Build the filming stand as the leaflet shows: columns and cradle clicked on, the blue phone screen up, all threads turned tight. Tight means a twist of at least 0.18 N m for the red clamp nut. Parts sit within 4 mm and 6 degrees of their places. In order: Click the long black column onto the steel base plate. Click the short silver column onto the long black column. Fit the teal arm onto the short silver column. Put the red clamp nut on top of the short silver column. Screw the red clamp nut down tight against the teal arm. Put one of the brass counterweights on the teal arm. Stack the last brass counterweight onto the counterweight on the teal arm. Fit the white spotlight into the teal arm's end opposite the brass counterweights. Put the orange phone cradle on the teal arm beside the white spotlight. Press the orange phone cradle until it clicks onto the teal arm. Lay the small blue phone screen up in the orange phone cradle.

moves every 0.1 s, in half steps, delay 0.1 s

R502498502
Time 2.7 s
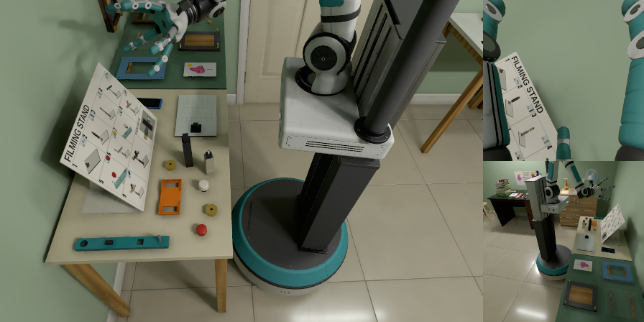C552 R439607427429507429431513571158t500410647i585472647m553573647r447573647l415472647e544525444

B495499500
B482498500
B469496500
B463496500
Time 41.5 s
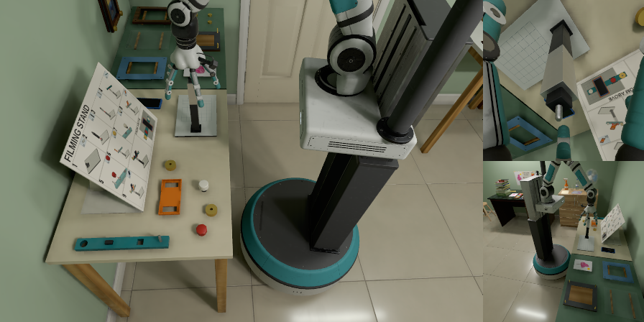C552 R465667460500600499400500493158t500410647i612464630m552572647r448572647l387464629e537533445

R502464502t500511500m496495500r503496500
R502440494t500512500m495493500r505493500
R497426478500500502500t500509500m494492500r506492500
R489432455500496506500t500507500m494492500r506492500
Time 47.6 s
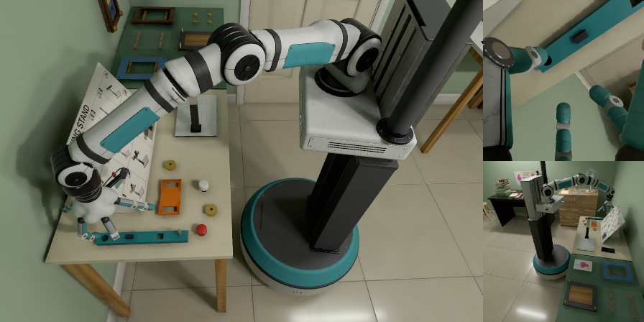C552 R419691346500600500506500400063t500461646i613463629m523532647r477532647l387464629e503590393

R502472502
hold
hold
hold
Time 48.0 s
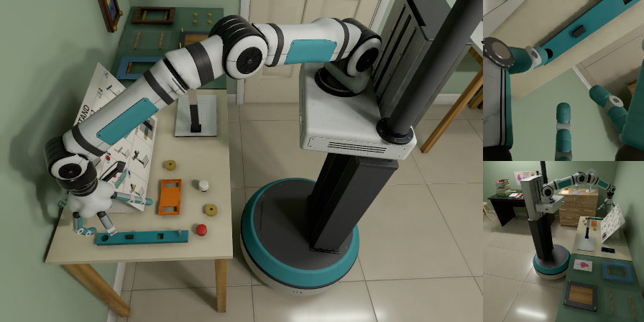C552 R419688346500600500506500400063t500461646i613463629m523532647r477532647l387464629e503589393

hold
hold
R504496504
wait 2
R502498502
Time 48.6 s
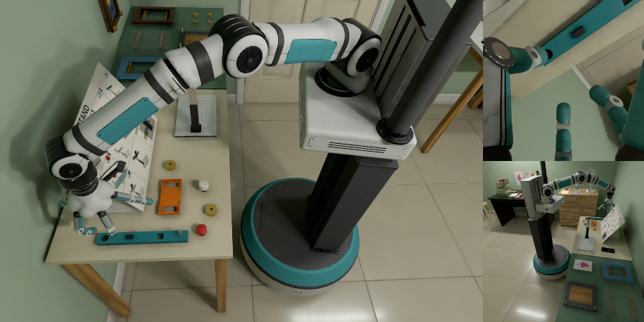C552 R420688346500600500506500400063t500461646i613463629m523532647r477532647l387464629e503588393

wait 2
B501503500
B504510500
B507515500
B506513500
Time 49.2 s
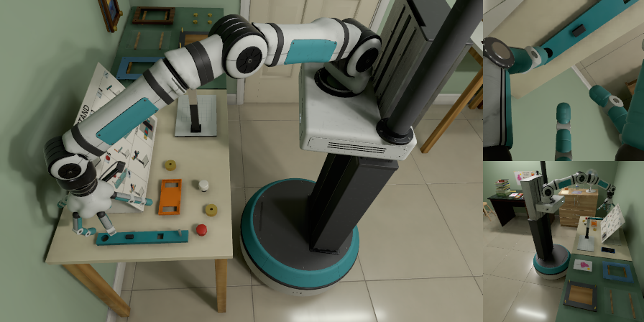C552 R419687344500600500506500400063t500461646i613463629m523532647r477532647l387464629e501589390

hold
hold
hold
hold
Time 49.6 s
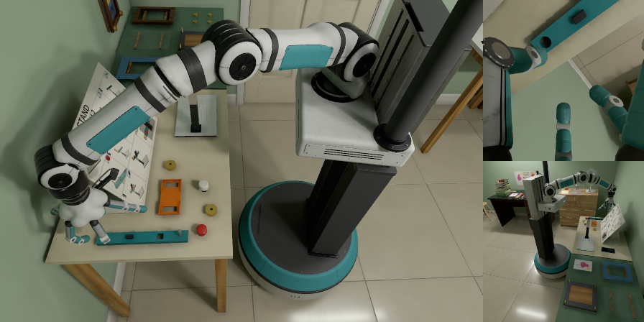C552 R417688341500600500506500400063t500461646i613463629m523532647r477532647l387464629e501588389

hold
hold
hold
hold
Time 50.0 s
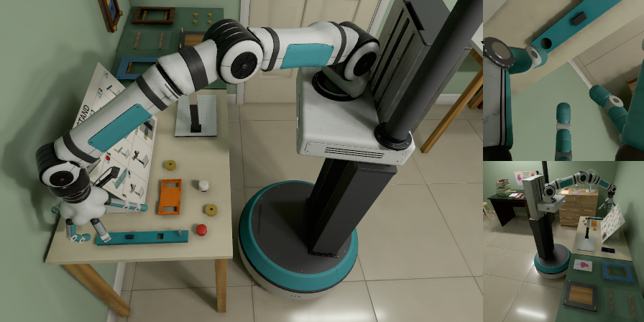C552 R417688342500600500506500400063t500461646i613463629m523532647r477532647l387464629e501589389

R501520508
R499546512
R499570518
R497574518
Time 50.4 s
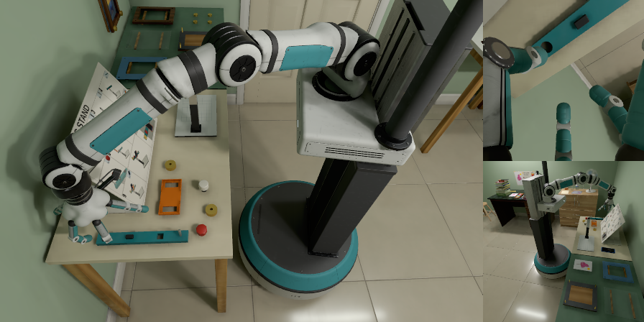C552 R417695343500600500506500400063t500461646i613463629m523532647r477532647l387464629e499594389

R499564516
R501546512
R503522508
R502506504
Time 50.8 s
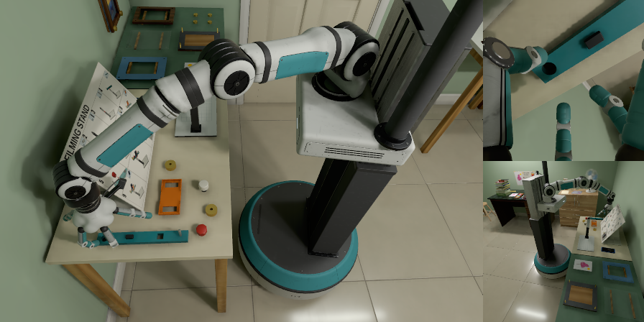C552 R416707346500600500506500400063t500461646i613463629m523532647r477532647l387464629e498601389

hold
hold
R502516502t500501500m499499500r501498500
R504536502t500504500m497496500r503496500
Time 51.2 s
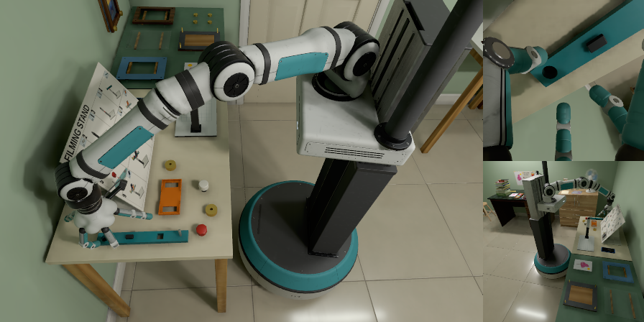C552 R416708346500600500506500400063t500461646i613463629m523532647r477532647l387464629e497602389

R504544504r503496500
R502534502t500504500m497496500r503496500
R502526502t500504500m497496500r503496500
R502518502t500504500m497496500r503496500
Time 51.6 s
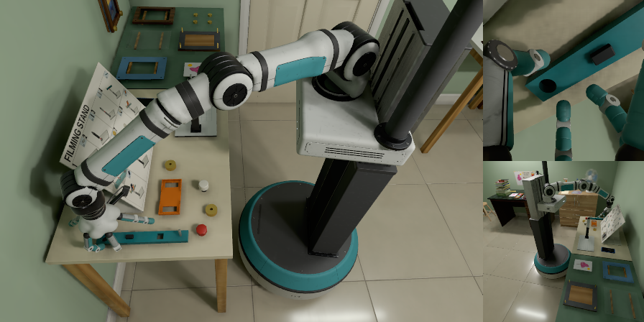C552 R416717346500600500506500400053t500465646i613463629m520528647r480527647l387464629e497609389

R504510502t500504500m497496500r503496500
Rt500504500m497496500r503496500
Rt500504500m497496500r503496500
Rt500504500m497496500r503496500
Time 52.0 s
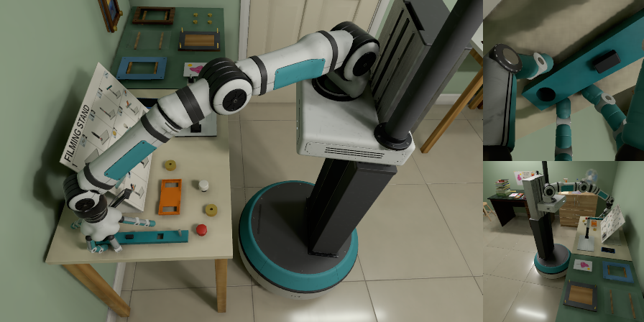C552 R416719346500600500506500400043t500470646i613463629m517523647r483523647l387464629e497610389

Rt500504501m497496500r503495500
Rt500502501m497495500r503495500
Rt500508496i499500501m496493496r505493496l501500501
Rt500526483i497501503m486481486r514480485l505501504
